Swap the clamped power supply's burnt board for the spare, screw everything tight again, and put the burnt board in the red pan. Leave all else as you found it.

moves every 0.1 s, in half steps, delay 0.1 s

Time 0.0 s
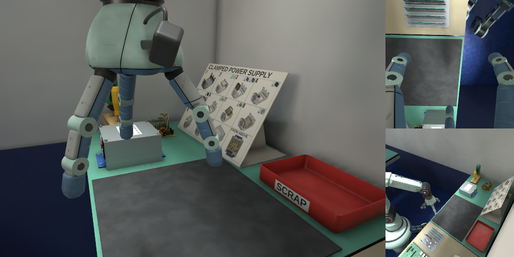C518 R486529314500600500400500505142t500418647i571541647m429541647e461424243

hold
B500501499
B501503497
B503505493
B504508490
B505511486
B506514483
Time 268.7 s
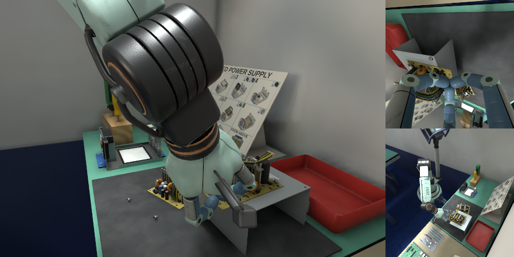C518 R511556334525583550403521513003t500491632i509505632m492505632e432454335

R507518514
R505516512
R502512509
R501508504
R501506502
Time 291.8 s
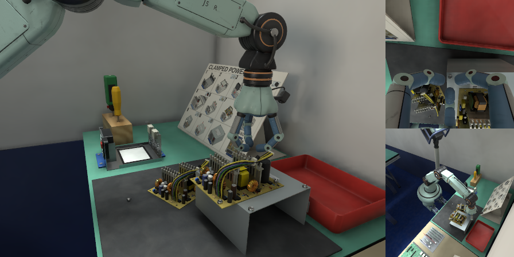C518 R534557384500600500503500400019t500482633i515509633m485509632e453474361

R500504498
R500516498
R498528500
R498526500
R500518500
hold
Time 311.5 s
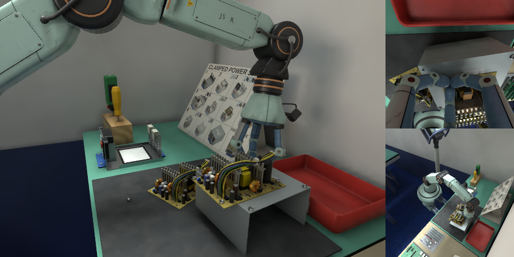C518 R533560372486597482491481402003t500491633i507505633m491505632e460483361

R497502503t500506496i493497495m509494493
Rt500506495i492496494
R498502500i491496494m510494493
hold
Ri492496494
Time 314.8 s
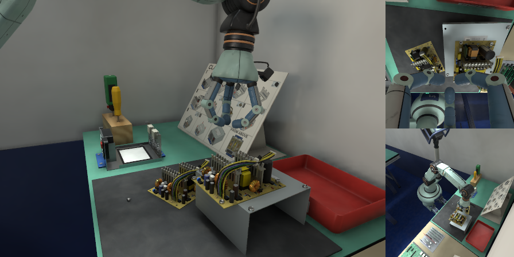C518 R516539373491599487503487401019t500482633i515509633m485509633e442464358

R391498491509480498500
R389498490509480496500
R389500490509480496500
R391502491509480496500
R396508490509480498500
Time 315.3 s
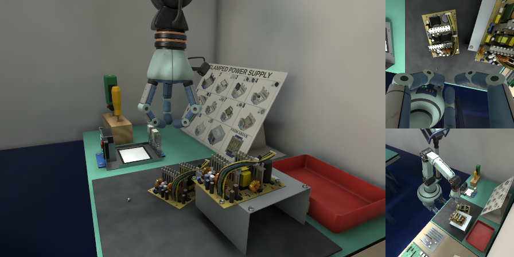C518 R485539370497600495521496402019t500482633i515509633m485509633e413446351

R408534490507482497500
R430564494505488497500
R460588497502494500500
R484602498502496500500
R498608500
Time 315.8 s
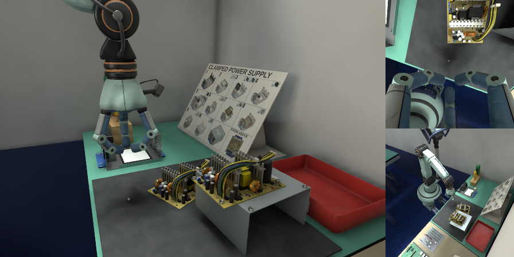C518 R467555369500600499533499406019t500482633i515509633m485509633e398442346

R500602500
R498580500
R500554500
R500528500
R500508500
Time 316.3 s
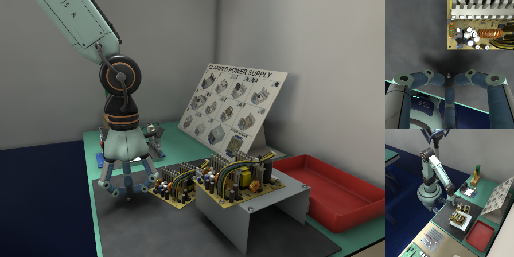C518 R466577369500600500534500406019t500482633i515509633m485509633e414447351

hold
hold
R500518500
R498532500500496500500
R500528500
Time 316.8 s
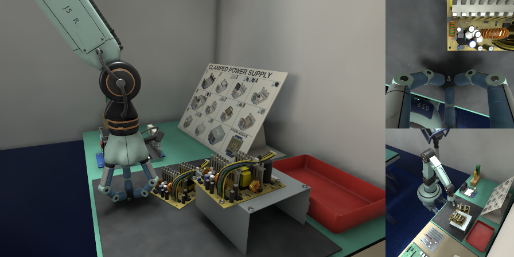C518 R466580369500600500534500406019t500482633i515509633m485509633e416447352

R500518500
hold
hold
R500502500t500505500i496497500m504498500
hold
Rt500505500i496497500
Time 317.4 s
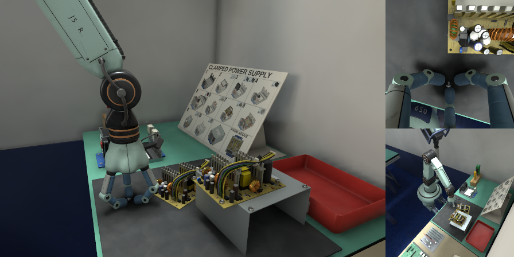C518 R466583369500600500535500407018t500483633i515509633m486508633e419449353

Rt500504500i495497500m504497500
Rt500504500m504497500
Rt500504500i496498500m504497500
Rt500504500i495498500m504498500
Rt500501499i498499499m502499499
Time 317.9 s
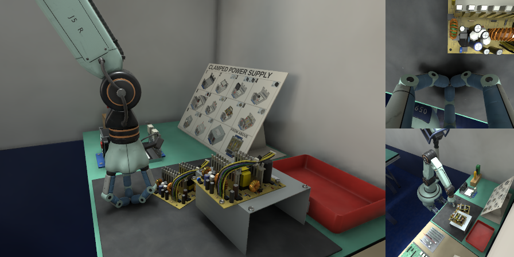C518 R466583369500600500535500406004t500490633i509505633m491505633e419449353

Rt500503497i495498496m505497496
Rt500505495i492496493m508495493
Rt500506496i492495493m509495493
R500494500
R500486500i493497495
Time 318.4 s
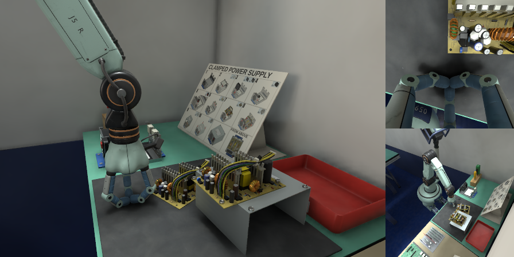C518 R466583369500600500535500407002t500491631i507504631m492505632e419449353

R500476500
R500464500
R500438500
R500414500
R500402500
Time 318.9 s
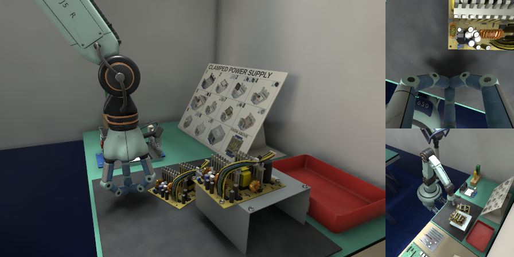C518 R466574369501600500536500407001t500492631i507504631m492505632e412446351

R500400500500500502500
R506396501
R514400503
R543424510
R574452516
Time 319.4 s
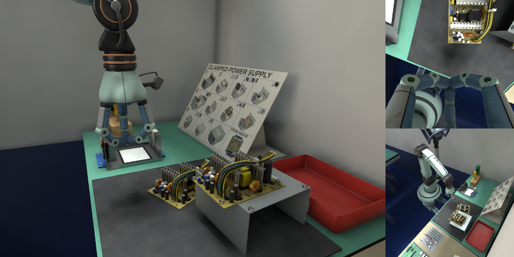C518 R467546369501600500536500407001t500492631i507504631m492505632e395442345

R596476521
R604494523
R606502521
R606502521
R604502521
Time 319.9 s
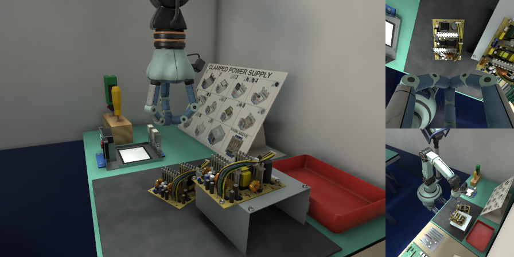C518 R492539374499600500535500407001t500492631i507504631m492505632e414447351

R606502523i493498496m509494493
R606502523
R604504521
R596510519
R586520518
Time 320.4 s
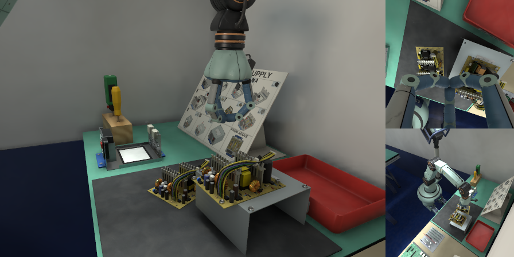C518 R520539380499600500535500406001t500492631i507504631m491505632e439461357

R555550511
R525574506
R508570502
R500552500
R498528500
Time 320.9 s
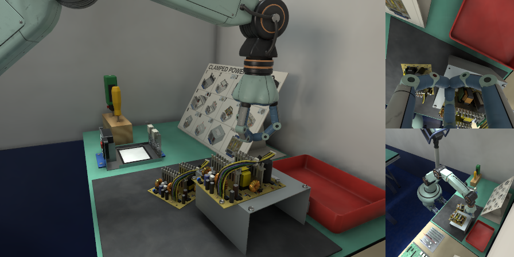C518 R534552383499600500535500406001t500492631i507504631m491505632e452473360

hold
hold
R500500500
R500504500
R500518500
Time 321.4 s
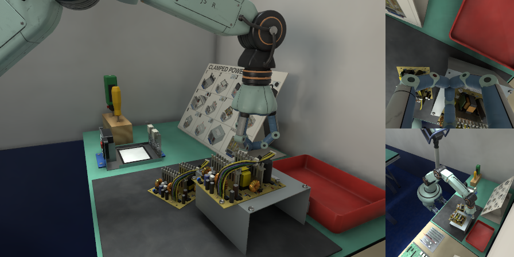C518 R534556383500600500535500406001t500492631i507504631m491505632e452473360

R500530500
R500530500t500504497i493499497m509494492
R500520500
hold
hold
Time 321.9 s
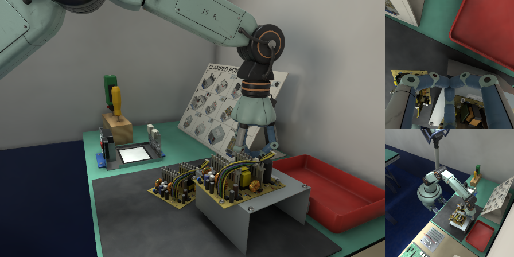C518 R534562383500600500535500406001t500492631i507504631m491504632e453475360

hold
Rt500502499i497499498m505497496
Rt500500501i500499500m501500500
Rt500498500i502501500m498501500
Rt500496500i503502500m497502500
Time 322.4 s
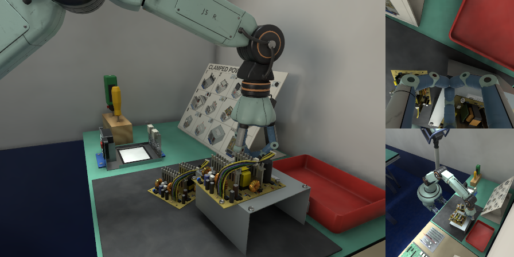C518 R534562383500600500535500406002t500491632i507504632m491505632e453475360

hold
hold
Rm498501500
hold
R501500502
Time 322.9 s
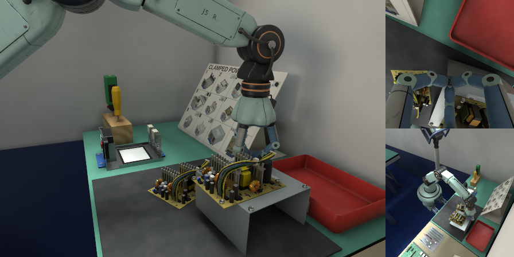C518 R533562383500600500535500406009t500488632i510506632m488506632e453475360

R503500503
R505500505
R505498505
R503494505m501500501
R501490502i501501500
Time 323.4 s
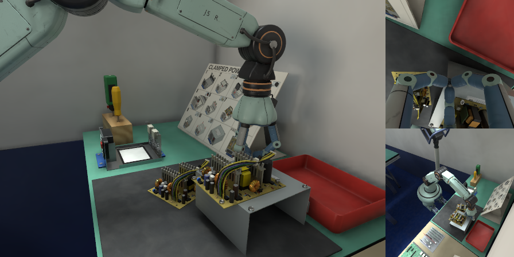C518 R534562384500600500535500406010t500488632i510506632m487507632e454476361

R500482500
R500474500t500499501i502501501
R500474500
R500482500
hold
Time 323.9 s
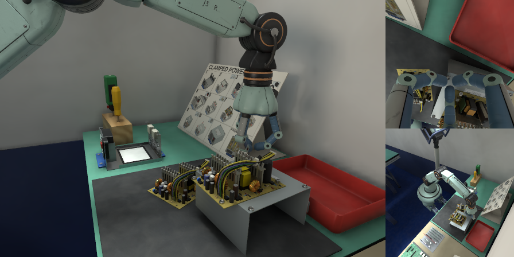C518 R534556384500600500535500406011t500487632i512507632m488507633e453475361

R500498500
hold
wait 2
R500502500500518500500
R498502500500538500500
R498504500500560500500
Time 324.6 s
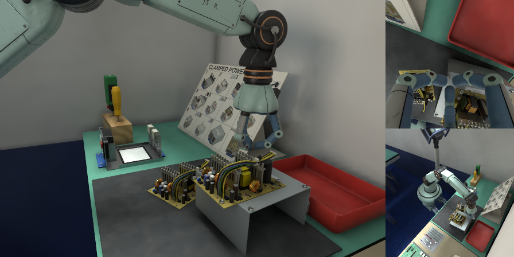C518 R534556384500600500527500404011t500487632i512507633m488507633e453474361

R496504499500576500500
R496504501500580500500
R496502501500578500500
R498502501500564500500
R498502500500544500500
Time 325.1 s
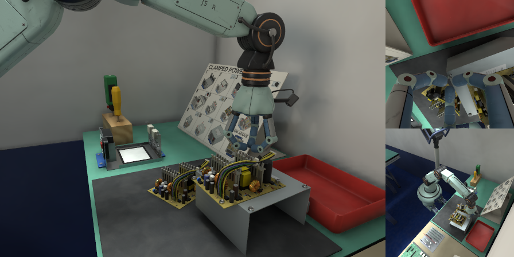C518 R533557384500600500464500407011t500487632i512507633m488507633e452474361

R498502500500522500500
hold
hold
R502508499500500500500t500496500i503502500m497502500
R502516499
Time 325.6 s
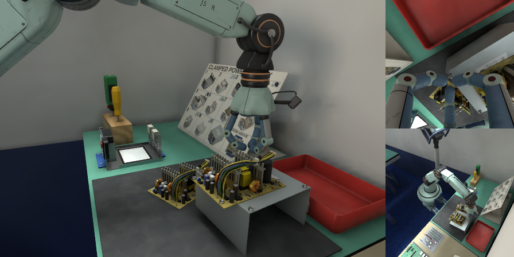C518 R533557384500600500446500416011t500487632i512507633m488507633e452474361

R500516498m497502500
R500514500
R500512500
R500512500
hold
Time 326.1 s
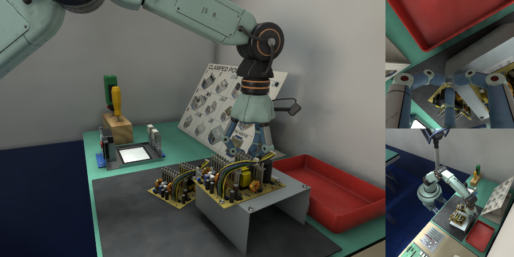C518 R533561384500600500446500416018t500483632i515509633m485509633e453475361

hold
hold
Rt500505500i496497500m504497500
hold
Rt500505500i496497500m505497500
Rt500504500i495498500m505497500
